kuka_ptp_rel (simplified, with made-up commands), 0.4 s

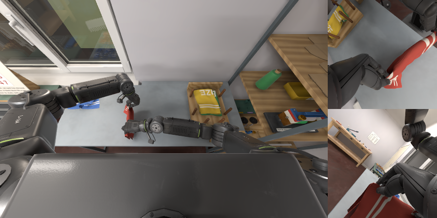R joints 32 13 -84 93 71 -16 -41, 289 209 166, 0 57 -82, 1 82 57, 1, tips 10 28 105, 20 40 105, 3 42 107, -8 36 47, -18 35 43. L joints 62 43 -89 95 69 -73 -36, 457 210 164, 0 57 -82, 0 82 57, 0, tips 14 -25 105, 20 -37 104, 6 -38 106, -8 -36 47, -18 -35 43. Torso joints 849. Base. Head 0 62. Camera 118 1 760, 47 0 -88, 0 -100 0

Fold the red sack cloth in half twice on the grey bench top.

R: PTP_REL {A1 -0.14, A2 2.37, A3 -1.70, A4 -1.44, A5 19.94, A6 3.32, A7 -20.66}
R: GRIP(0.0)
L: PTP_REL {A1 0.58, A2 -3.69, A3 -3.06, A4 -2.41, A5 -1.23, A6 0.78, A7 2.55}
L: GRIP(0.0)
